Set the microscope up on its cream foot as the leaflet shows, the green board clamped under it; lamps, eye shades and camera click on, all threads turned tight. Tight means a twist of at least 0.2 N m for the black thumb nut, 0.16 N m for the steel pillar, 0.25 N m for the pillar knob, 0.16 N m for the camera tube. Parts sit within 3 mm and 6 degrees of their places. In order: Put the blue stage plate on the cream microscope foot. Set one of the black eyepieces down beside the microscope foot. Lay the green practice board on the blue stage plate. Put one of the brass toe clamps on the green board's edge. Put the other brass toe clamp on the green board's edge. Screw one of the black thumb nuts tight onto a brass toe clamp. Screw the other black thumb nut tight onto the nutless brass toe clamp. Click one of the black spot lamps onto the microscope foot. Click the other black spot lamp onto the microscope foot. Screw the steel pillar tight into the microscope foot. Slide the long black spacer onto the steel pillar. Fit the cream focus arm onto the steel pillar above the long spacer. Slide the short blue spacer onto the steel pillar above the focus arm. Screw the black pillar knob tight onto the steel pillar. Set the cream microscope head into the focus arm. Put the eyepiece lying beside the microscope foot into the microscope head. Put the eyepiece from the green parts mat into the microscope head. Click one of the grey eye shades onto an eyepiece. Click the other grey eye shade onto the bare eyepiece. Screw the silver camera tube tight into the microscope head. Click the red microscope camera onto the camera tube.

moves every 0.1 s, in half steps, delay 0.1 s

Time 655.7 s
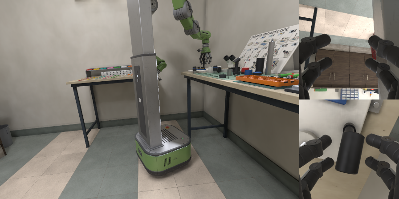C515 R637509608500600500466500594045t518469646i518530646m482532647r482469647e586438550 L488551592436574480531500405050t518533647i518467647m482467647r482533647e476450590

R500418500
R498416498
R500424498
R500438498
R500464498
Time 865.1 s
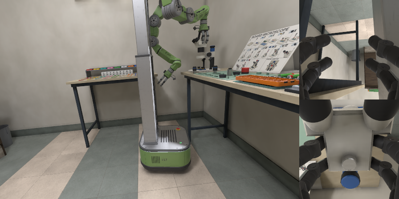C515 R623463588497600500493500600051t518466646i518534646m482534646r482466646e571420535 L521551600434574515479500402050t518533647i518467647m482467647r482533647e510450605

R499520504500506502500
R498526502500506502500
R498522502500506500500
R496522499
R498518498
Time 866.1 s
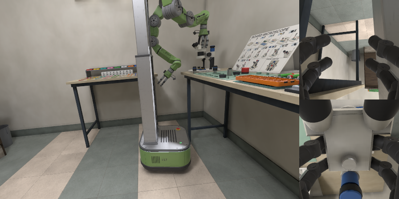C515 R623472589497600501498499600051t518466646i518534646m482534646r482466646e571426535 L521551600434574515479500402050t518533647i518467647m482467647r482533647e510450605

R496502499
R498504498
R498506498
R498506498
R497506496
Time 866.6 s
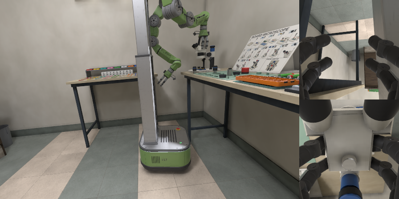C515 R623475589497600501498499600051t518466646i518534646m482534646r482466646e571427535 L521551600434574515479500402050t518533647i518467647m482467647r482533647e510450605

R497504496500498500500
R497506495500496500500
R497506495
R499506494500498502500
R499504494500498502500
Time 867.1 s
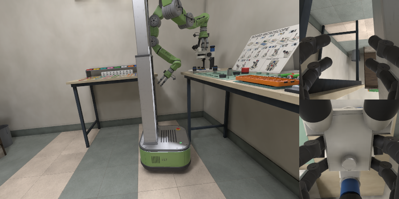C515 R623478588497600501496499600051t518466646i518534646m482534646r482466646e570429534 L521551600434574515479500402050t518533647i518467647m482467647r482533647e510450605

R497504496500496500500
R497504496500496500500
R497506496
R497506496
R498506498
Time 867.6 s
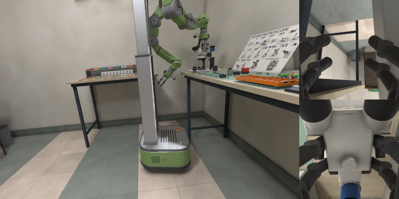C515 R623481588497600500493499600051t518466646i518534646m482534646r482466646e570430534 L521551600434574515479500402050t518533647i518467647m482467647r482533647e510450605

R498502500
hold
hold
R500494498 L498498498
hold
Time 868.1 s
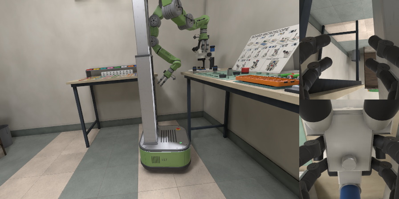C515 R623481588497600500494499600051t518466646i518534646m482533646r482466646e570430534 L521551600434574515479500402050t518533647i518467647m482467647r482533647e510450605

hold
R498496498 L500498498
hold
R498500498500500500500t500518496i500473493m500473493r500527493
Rt500502500i500497500m500497500r500503500
Rt500499500i500501500m500501500r500499500
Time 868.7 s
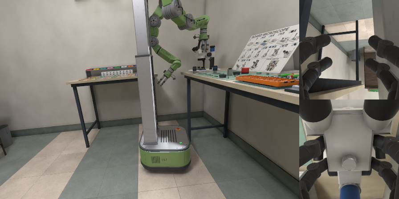C515 R623481588498600500494499600053t518466646i518534646m482534646r482466646e570430534 L521550600434574515479500402050t518533647i518467647m482467647r482533647e510450605

Rt500499500i500501500m500501500r500499500
Rt500499500i500501500m500501500r500499500
Rt500498500i500502500m500502500r500499500
Rt500493500i500507500m500508500r500493500
Rt500493500r500492500
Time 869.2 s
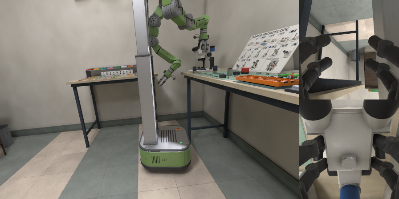C515 R623481588497600500494500600058t518463646i518537647m482537646r482463646e570430534 L521551600434574515479500402050t518533647i518467647m482467647r482533647e510450605

Rt500495500m500505500r500495500
Rt500499500
hold
hold
R498486498
R497460496
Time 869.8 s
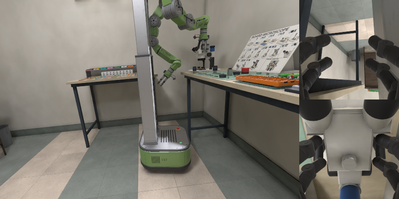C515 R623481588497600500494500600070t518457646i518543647m482543646r482457646e570430534 L521551600434574515479500402050t518533647i518467647m482467647r482533647e510450605

R499438496
R500424498500498500500
R498424498
R498432498
R498452498
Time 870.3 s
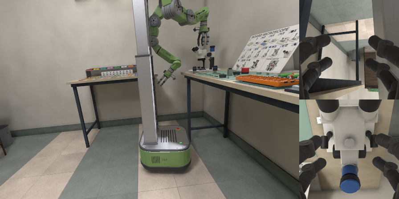C515 R623464588497600501493499600070t518457646i518543647m482543646r482457646e571423535 L521551600434574515479500402050t518533647i518467647m482467647r482533647e510450605

R498476498
hold
hold
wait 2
R500500498
R500502498
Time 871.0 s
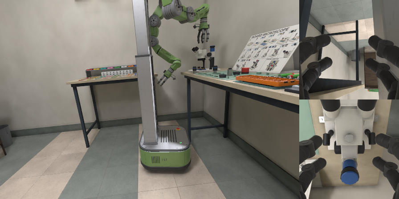C515 R623460588497600500493500600070t518457646i518543647m482543646r482457646e572419536 L521551600434574515479500402050t518533647i518467647m482467647r482533647e510450605

hold
R499500496
hold
hold
R498498498 B497499504
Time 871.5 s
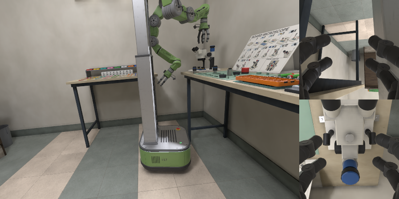C515 R623460588497600500493500600070t518457646i518543647m482543646r482457646e572419535 L521551600434574515479500402050t518533647i518467647m482467647r482533647e510450605

B489497517
B477493535
B466488550
B460486558
B460486558
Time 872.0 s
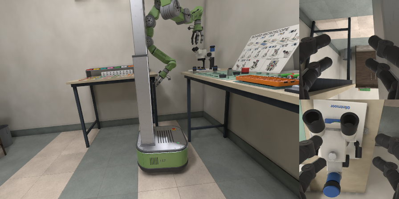C515 R603460599497600500479500598070t518457646i518543647m482543646r482457646e559419539 L501551597433574505492500400050t518533647i518467647m482467647r482533647e488449600

B466489550
B477492536
B490496517
hold
hold
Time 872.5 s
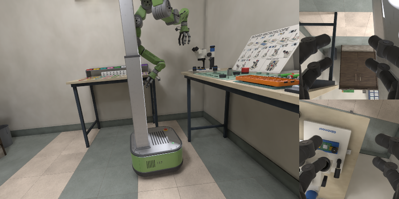C515 R585460604498600500468500595070t518457646i518543647m482543646r482457646e550419542 L484550591433574498503500400050t518533647i518467647m482467647r482533647e472450594

hold
L492500500
hold
hold
hold
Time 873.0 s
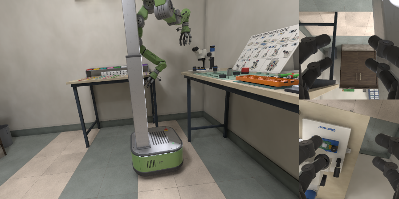C515 R586460605497600500469500595070t518457646i518543647m482543646r482457646e550419541 L485551592433574498503500400050t518533647i518467647m482467647r482533647e473450594

hold
hold
R507512472500504500500t500502500i500498500m500498500r500502500e493506477
R508526441500506500500t500508500i500492500m500492500r500508500e489518453
R511540412500508498500t500512500i500488500m500488500r500512500
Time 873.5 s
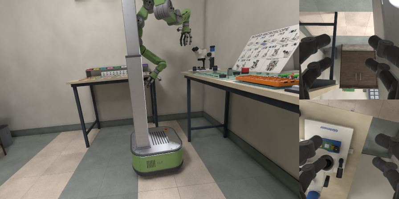C515 R588462601497600499470500596068t518458646i518542647m482542646r482458646e549419540 L485551592433574498503500400050t518533647i518467647m482467647r482533647e473450594

R515550393500512498500t500512500i500488500m500488500r500512500
R516560389500514498500t500512500i500488500m500488500r500512500
R519568392500514498500t500504500i500496500m500496500r500504500
R517582401498514498500t500509498i500487497m500487497r500513497
R515592413498514498500t500502500i500498500m500498500r500502500
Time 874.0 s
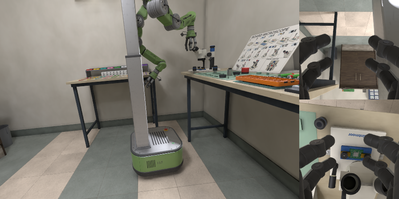C515 R592478574499600501481499598038t518474647i518527647m482527647r482472646e543432520 L485551592433574498503500400050t518533647i518467647m482467647r482533647e473449594

R513598424498512498500t500504500i500496500m500496500r500504500
R509598433500512498500t500508498i500489497m500489497r500511497
R505584452500510498500t500520493i500472489m500472489r500528489
R503564473500508498500t500501500i500497500m500498500r500502500
R502534489t500492503i500510504m500510504r500490504
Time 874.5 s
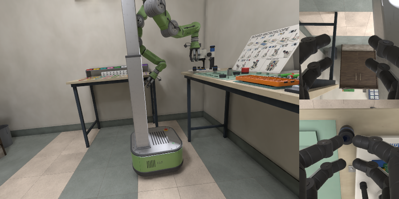C515 R595502557499600500492500600001t518490642i518507641m482507641r482493641e536445508 L485551592433574498503500400050t518533647i518467647m482467647r482533647e473449594

Rr500485506
hold
hold
hold
hold
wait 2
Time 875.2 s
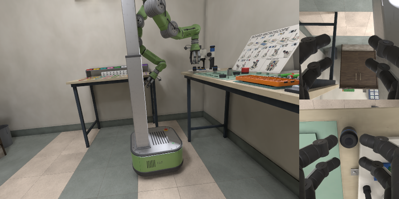C515 R595505556500600500493500600028t518478647i518522647m482522647r482478647e536446507 L485551592433574498503500400050t518533647i518467647m482467647r482533647e473449594

R498500500
hold
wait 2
R498526498e498516498 Le492508500
R495550497
R495552497
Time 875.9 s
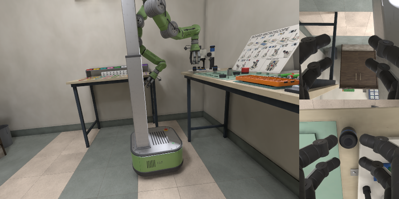C515 R595507556500600500493500600028t518478647i518522647m482522647r482478647e536447507 L485551592433574498503500400050t518533647i518467647m482467647r482533647e472450594

R500538500
R500522500
hold
R500500498
hold
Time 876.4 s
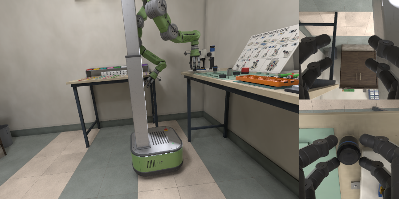C515 R594516556500600500493500600028t518478647i518522647m482522647r482478647e535450507 L485551592433574498503500400050t518533647i518467647m482467647r482533647e472451594

Rt500503500i500497500m500497500r500503500
Rt500505500i500495500m500495500r500505500
Ri500495500r500505500
Rt500505500i500495500m500495500r500505500
Rt500505500i500495500m500495500r500505500
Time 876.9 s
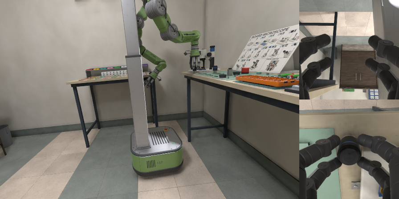C515 R594516556500600500493500600020t518482647i518518647m482518647r482482647e535450507 L485551592433574498503500400050t518533647i518467647m482467647r482533647e472451594

Rt500505500i500495500m500495500r500505500
Rt500505500i500495500m500495500r500505500
Rt501500500i500495500m500499500r500505500
Rt500504499i500494498m500494498r500505498
Rt500510495i500485493m500485493r500514493
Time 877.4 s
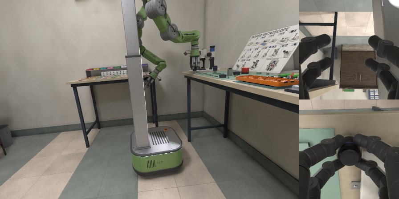C515 R594516556500600500493500600010t518487647i518513647m482514647r482487647e535450507 L485551592433574498503500400050t518533647i518467647m482467647r482533647e472451594

Rt500517492i500477488m500476488r500523488
Rt500512494i500483491m500483492r500517491
R498496500i500484492m500485493r500516492
R498484500m500488494r500515493
R500470498
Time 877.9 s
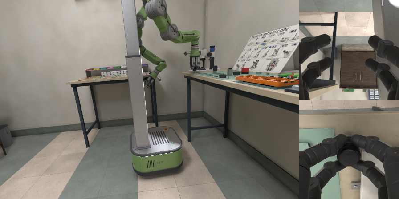C515 R594515556500600500493500600004t520490645i518510646m482509645r482490645e535450507 L485551592433574498503500400050t518533647i518467647m482467647r482533647e472451594

R500466498
R500466498i500483491m500486493r500516492
R498478500t498512494i500480490m500483492r500519491
R500492500t498514493i501478488m501481490r501521489
Rt498515493i501477488m501480490r501522489
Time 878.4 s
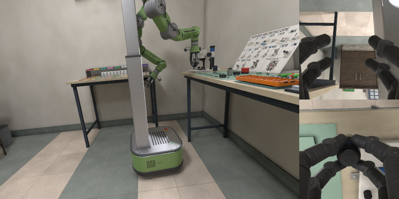C515 R594508556500600500493500600004t519491645i518510646m482509645r482491645e535449507 L485551592433574498503500400050t518533647i518467647m482467647r482533647e472451594

Ri501477488m501480490
R498496500i501477488m501480490
R495478513502500491500
R490454531502500481500
R483430548502500471500
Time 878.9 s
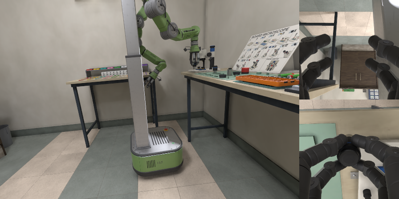C515 R594507557502600500493500600003t519491645i518510646m482509645r482491645e534449506 L485551592433574498503500400050t518533647i518467647m482467647r482533647e472451594

R480414561503500465500
R479406569502500461500
R479404569502500461500i501477488m501480490r501522489
R479402569504500460500i501477488m501480490r501522489
R481404569504500458500i501477488m501480490r501522489
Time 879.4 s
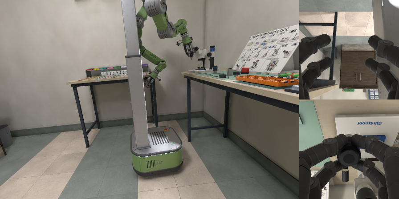C515 R590484573534594502493500600003t519491645i518510646m482509645r482491645e530446509 L485551592433574498503500400050t518533647i518467647m482467647r482533647e472451594

R481406569504500458500i501477488m501480490r501522488
R485416566504500460500i501477488m501480490r501522488
R498446551503500465500i501477488m501480490r501522488
R511476534502500469500i502477488m502480490r502522488
R511494516502500481500i502477487m502480490r502522488
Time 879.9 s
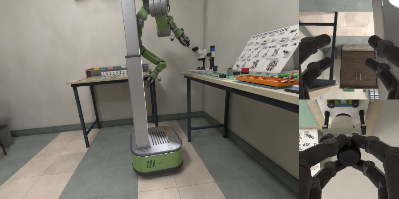C515 R588461592568573504493500600003t519491645i518510646m482509645r482491645e528443520 L485551592433574498503500400050t518533647i518467647m482467647r482533647e472451594

R505498503i502477487m502480490r502522488
Ri502477487m502480490r502522488
Ri502477488m502480490r502522488
Ri502477488m502480490r502522488
Ri502477487m502480490r502522488
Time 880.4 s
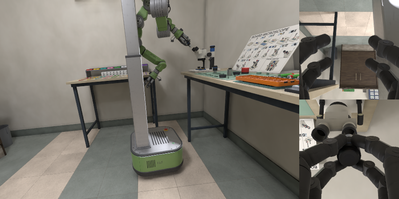C515 R589461593572570505493500600003t519491645i518510645m482509645r482491645e528444520 L485551592433574498503500400050t518533647i518467647m482467647r482533647e472451594

R504504499i502477487m502480490r502522488
R514514499500500498500i502477487m502480490r502522488
R520520500i502477487m502480490r502522488
R521520502i502477487m502480490r502522488
R520520500500498500500i502477487m502481490r502522488
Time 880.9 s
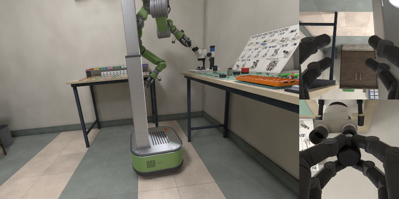C515 R592464594572569505493500600003t519491645i518510645m482509645r482491645e528444520 L485551592433574498503500400050t518533647i518467647m482467647r482533647e472451594

R520518498i502477487m502481490r502522488
R518520498i502477487m502481490r502522488
R518518500i502477487m502481490r502522488
R514514499i502477487m503481490r502522488
Rt498514493i503477487m503481490r503522488
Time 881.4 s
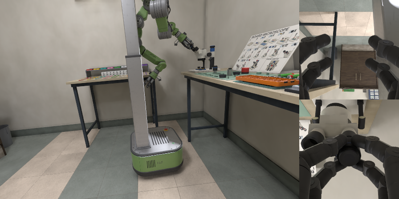C515 R598469594572569505493500600003t519491645i518510645m482509645r482491645e530446520 L485551592433574498503500400050t518533647i518467647m482467647r482533647e472451594

R502500498i503477487m503481490r503522488
Ri503477487m503481490r503522488
Ri503477487m503481490r503522488
Rt499507497i501488495m501490496r501512495
Rt501500500i500499500m500499500r500501500
Rt500499500i500501500m500501500r500499500
Rt500498500i500501500m500501500r500498500
Rt499498500i500501500m500502500r500498500
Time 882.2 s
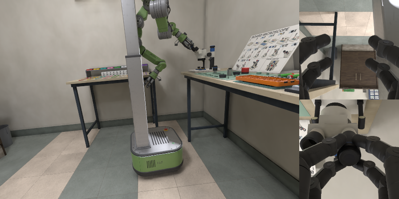C515 R598469594572569505493500600006t520490646i518512646m482510646r482489646e530446520 L485551592433574498503500400050t518533647i518467647m482467647r482533647e472451594

Rt499497500i500502500m500503500r500498500
Rt499490500i500509500m500510500r500490500
Rt499488500i500511500m500512500r500488500
Rt499490501i500510500m500510501
Rt499497501i500504500m500504501r500496501
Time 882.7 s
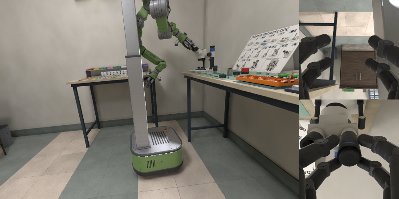C515 R598470594572569505493500600029t519477646i518522646m482522646r482478646e530446520 L485551592433574498503500400050t518533647i518467647m482467647r482533647e472451594

Rt500501501i500500501r500500501
Rt500502500i500498500
R487488496
R466468495i500499500
R460454471499500504500
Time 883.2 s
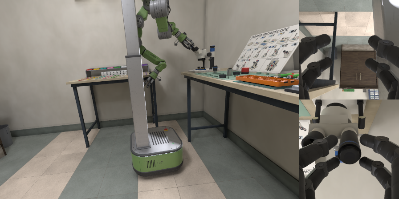C515 R596468594572569505493500600028t518478647i518522646m482522646r482478647e529446520 L485551592433574498503500400050t518533647i518467647m482467647r482533647e472451594

R471454428497502515500e489482455 Le500502500
R486460391497502525500
R500470371498502529500
R515496371498500531500
R533526379496502531500
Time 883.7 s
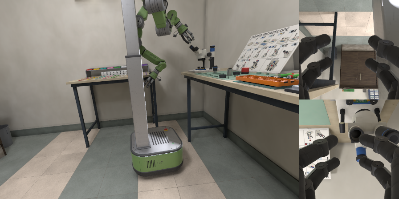C515 R591458571559581505492499600028t518478646i518522647m482522646r482478647e526443507 L485551592433574498503500400050t518533647i518467647m482467647r482533647e472451594

R547552388494502532500
R554568401496502529500
R557576407496502529500
R557576409495500527500
R557578407497500527500
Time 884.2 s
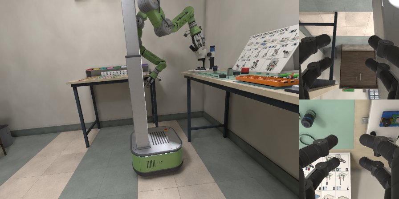C515 R603475543533594502493500600028t518478646i518522647m482522646r482478647e525444498 L485551592433574498503500400050t518533647i518467647m482467647r482533647e472451594

R557578407497502527500
R557578409497502527500
R555578411497500527500
R545574428497500523500
R529566451496500519500
